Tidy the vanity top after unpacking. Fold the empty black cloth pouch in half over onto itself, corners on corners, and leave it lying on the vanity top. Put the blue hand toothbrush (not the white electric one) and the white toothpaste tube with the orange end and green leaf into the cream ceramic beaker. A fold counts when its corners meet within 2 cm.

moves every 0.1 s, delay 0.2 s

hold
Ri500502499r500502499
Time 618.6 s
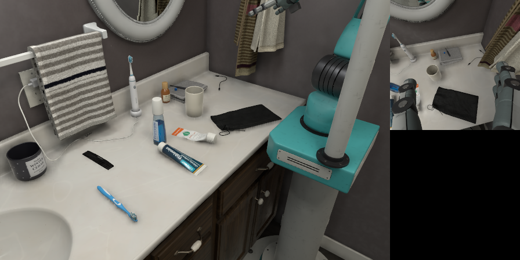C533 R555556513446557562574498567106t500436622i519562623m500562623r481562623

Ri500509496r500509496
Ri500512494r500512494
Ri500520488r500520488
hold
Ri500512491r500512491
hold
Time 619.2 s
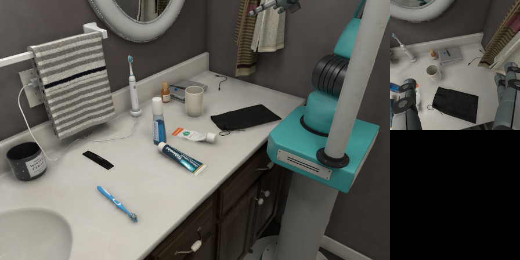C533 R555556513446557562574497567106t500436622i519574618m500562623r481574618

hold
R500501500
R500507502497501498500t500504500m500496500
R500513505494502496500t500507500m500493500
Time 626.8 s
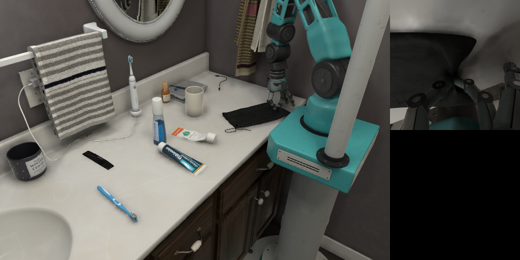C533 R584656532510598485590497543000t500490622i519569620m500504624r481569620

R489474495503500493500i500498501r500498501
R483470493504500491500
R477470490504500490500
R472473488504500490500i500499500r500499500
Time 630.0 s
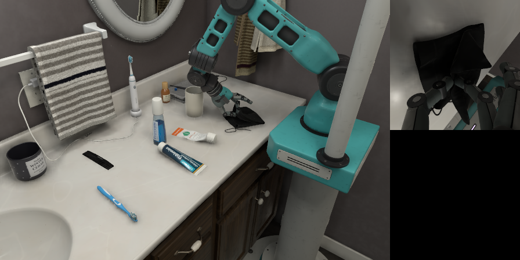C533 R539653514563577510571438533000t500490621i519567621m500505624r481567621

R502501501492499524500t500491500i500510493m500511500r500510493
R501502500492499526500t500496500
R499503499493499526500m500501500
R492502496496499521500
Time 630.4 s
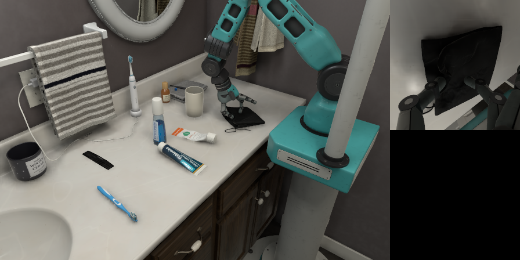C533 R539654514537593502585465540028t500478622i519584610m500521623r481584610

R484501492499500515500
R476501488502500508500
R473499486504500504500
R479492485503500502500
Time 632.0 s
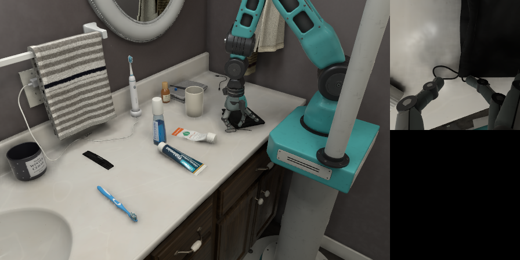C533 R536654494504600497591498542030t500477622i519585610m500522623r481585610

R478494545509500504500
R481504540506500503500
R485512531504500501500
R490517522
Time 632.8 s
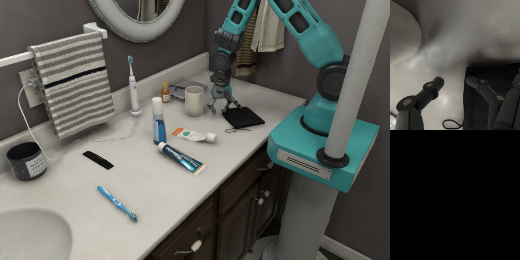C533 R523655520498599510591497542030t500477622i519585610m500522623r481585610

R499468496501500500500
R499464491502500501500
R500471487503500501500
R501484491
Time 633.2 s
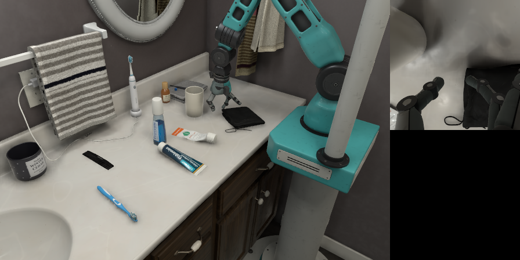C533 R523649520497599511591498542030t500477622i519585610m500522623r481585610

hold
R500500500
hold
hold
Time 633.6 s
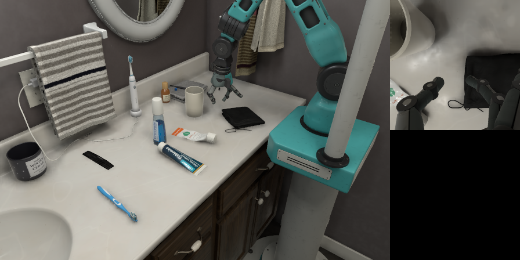C533 R523641517496599514591497542030t500477622i519585610m500522623r481585610

Rt500494502m500506502
Rt500481504m500519503
Rt500468503m500532502
Rt500465499m500535499
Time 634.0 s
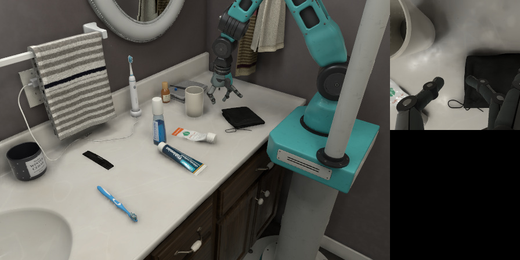C533 R523641517497599514591497542032t500476622i519585610m500523624r481585610

Rm500525497
Rt500483496
hold
Rm500502499
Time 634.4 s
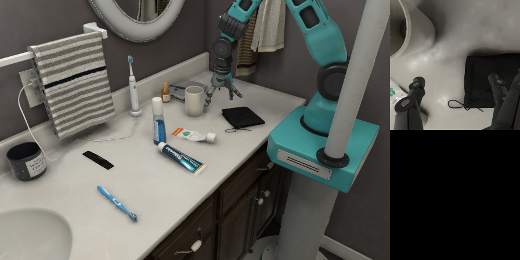C533 R523641517497599514591497542099t500444625i519585610m500558625r481585610

R500499499t500500499m500499499
R499495496500498500500t500505499m500495499
R499490492501496500500t500508499m500492499
R498486487502490499500t500510499m500491500
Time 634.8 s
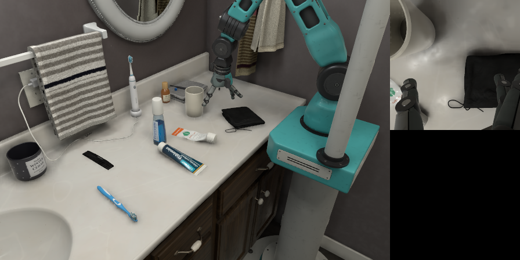C533 R523641516497599514591497542106t500436622i519585610m500562624r481585610

R498485481502483498500t500510499m500490500
R497488478503477497500t500509500m500489500
R496491477504474497500t500507500m500488497
R494493474504472497500t500506500m500488493
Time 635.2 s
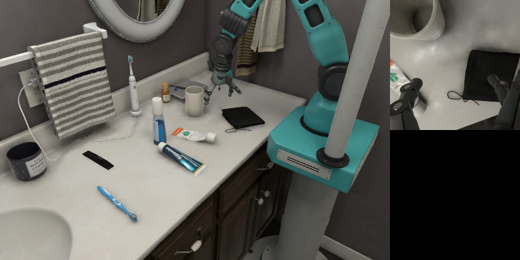C533 R522635511496599515583495555090t500447622i519585610m500552623r481585610

R493494472504471496500t500506498m500489489
R492495470504471496500t500507495m500490488
R490496468504472496500t500508493m500490492
R489497466504472496500t500509491m500490496
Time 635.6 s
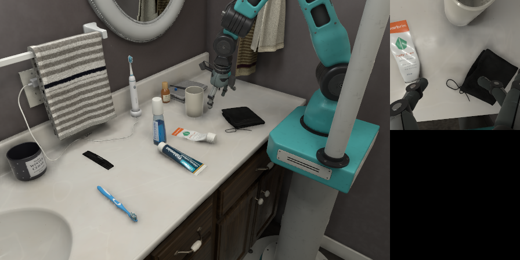C533 R519632500494598519553487584067t500454622i519585610m500536617r481585610

R487498464504472496500t500509489m500490499
R485498463504472497500t500510491m500495499
R484499461504472497500t500508494m500496499
R482500460504472496500t500507498m500498500
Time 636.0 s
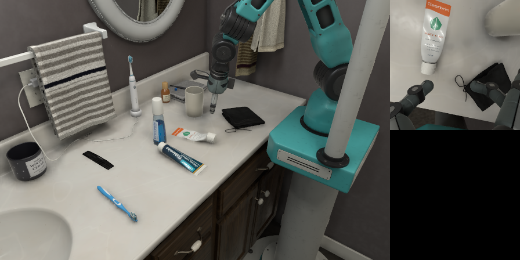C533 R515630485491597522512479597045t500465613i519585610m500524610r481585610

R480500459505472496500t500506500
R478501458505472496500t500505501m500501500
R478502459505473496500t500506500i500500499m500497499r500500499
R476503458505472496500t500501500i500501499m500499500r500501499
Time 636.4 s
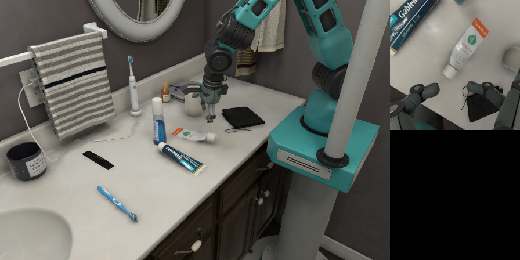C533 R507630468486596523470473592033t500473607i519585610m500521609r481585610

R474503458505472496500t500501500m500499500
R473504458505472496500t500501499i500502498m500497499r500502498
R472505458505472496500t500501500m500501500
R470505460505472496500t500501500i500503497r500503497
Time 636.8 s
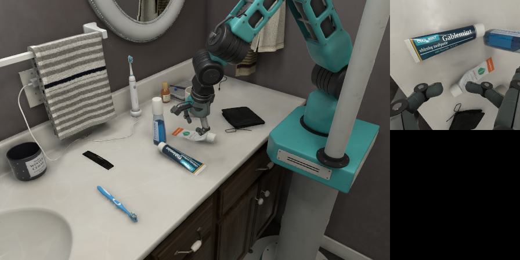C533 R496631449483595525434470569028t500477608i519584611m500520609r481584611

R469506460505472496500
R469507462506472496500i500503497r500503497
R469508462506472497500i500503497r500503497
R469509464505472497500
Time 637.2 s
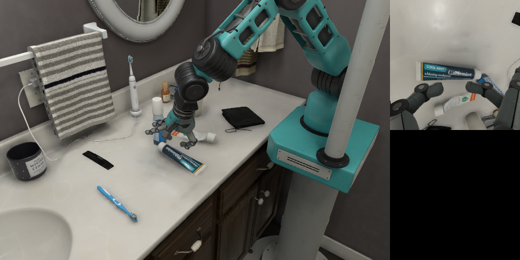C533 R484634431479595524410472533028t500478608i519583611m500520609r481583611

R469510466505472497500
R469511467506472496500
R469512468506472497500
R471513472506472497500
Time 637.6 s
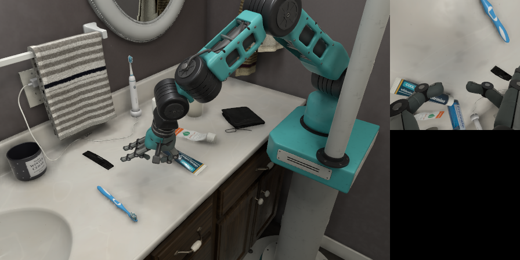C533 R470637415474594522403476490028t500478608i519583611m500520609r481583611

R472514474506471497500
R475513477506473498500
R478513481505476498500
R484511486504481498500
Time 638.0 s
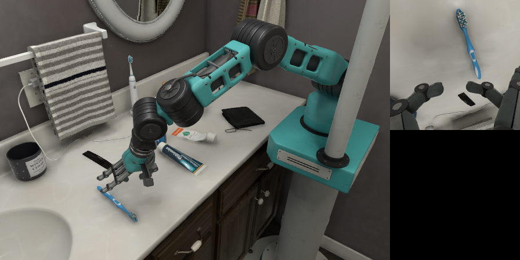C533 R457643402471594519416484449028t500478608i519583611m500520609r481583611

R490507492503488499500
R496503496501494500500
hold
hold
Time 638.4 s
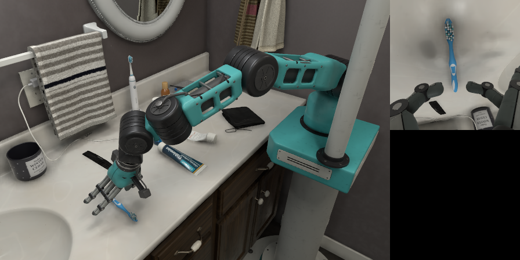C533 R450648396469594516433490427028t500478608i519583611m500520609r481583611

R500500500
R500501500
R499506501
R497512502500501500500
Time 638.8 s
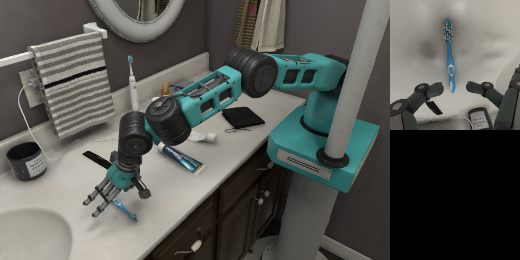C533 R450648396468594515434490425028t500478608i519583611m500520609r481583611

R496519504
R496524505500501501500
R497523503
R499517501
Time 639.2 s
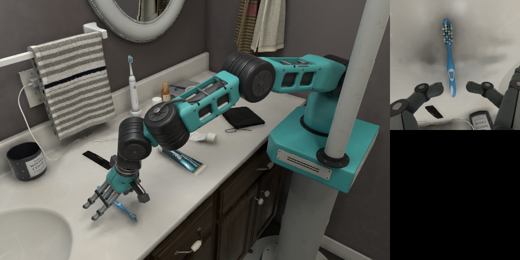C533 R449653397469594516433490426028t500478608i519583611m500520609r481583611

R500511500
R500505500
R500502500
hold
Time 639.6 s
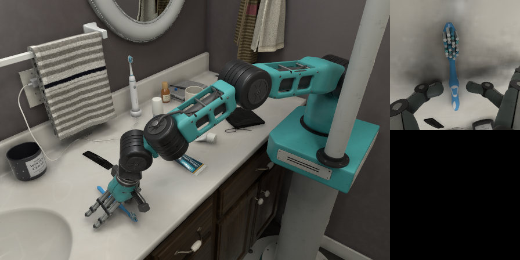C533 R448661398468593516433490426028t500478608i519583611m500520609r481583611

hold
Rt500502500i500503497m500499500r500503497
Rt500505500m500495500
R500501500
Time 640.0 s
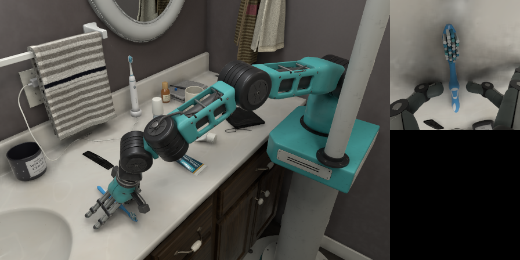C533 R448661398468593516433490426028t500478608i519583611m500520609r481583611

Rt500504500m500495500
Rt500503500m500495500
Rm500495500
Rt500503500m500495500
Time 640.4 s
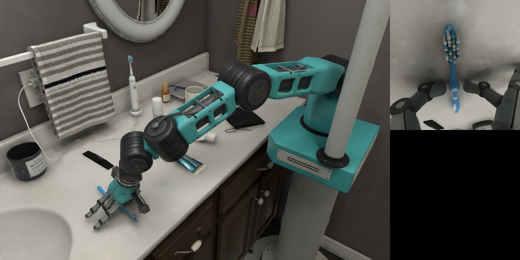C533 R448662398468593516433490426020t500482608i519583612m500516609r481583612

Rt500503500m500495500
Rt500504499m500495500
Rt500504499m500495500
Rt500500499m500499499
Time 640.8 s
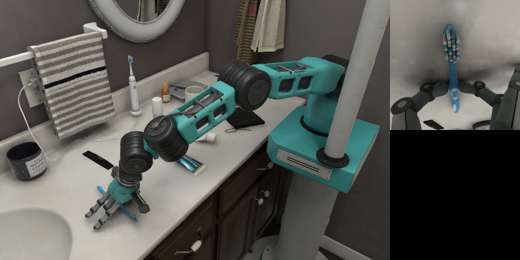C533 R448662398468593516433490426012t500484608i519583612m500511609r481583612

R500500500t500502498i500502498m500496497r500502498
Ri500499501m500495496r500499501
Rt500503499i500497502m500494497r500497502
Ri500497503r500497503
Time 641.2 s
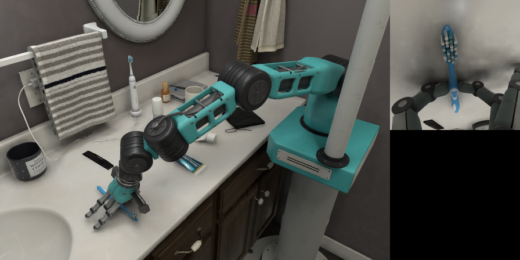C533 R448662398468593516433490426009t500485608i519583612m500510609r481583612

Ri500497502r500497502
Ri500495503r500495503
Ri500495503r500495503
Ri500495503r500495503
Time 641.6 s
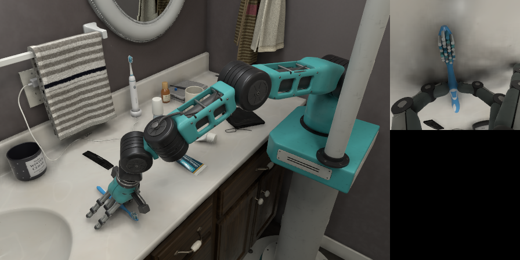C533 R448662398468593516433490426009t500485608i519579614m500509609r481579614

Ri500494503r500495503
hold
Ri500494503r500496502
hold
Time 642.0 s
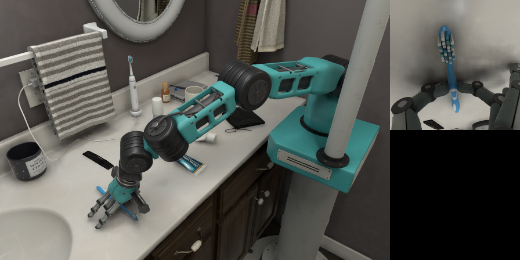C533 R448661397468593516433489426009t500485608i519575617m500509609r481573618

Rt500504498i500496502m500493496r500497501
R500499500t500505498i500496503r500497501
R501496501m500492495r500497501
R504489504501501500500i500495503r500498501
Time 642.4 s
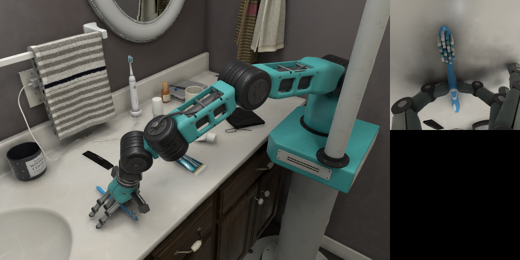C533 R448661397468593516433489426009t500485608i519574617m500509609r481569620

R507481509500503501500i500494503r500498501
R513473516498508503500
R519466524496515505500
R523465529494522507500i500498501
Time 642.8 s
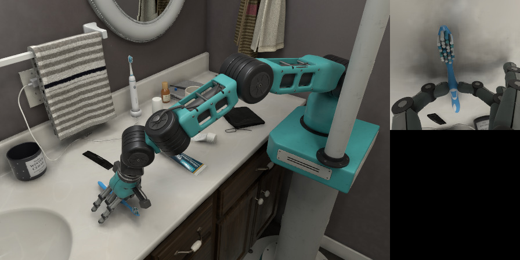C533 R450657399467593517432489428009t500485608i519569620m500509609r481566621

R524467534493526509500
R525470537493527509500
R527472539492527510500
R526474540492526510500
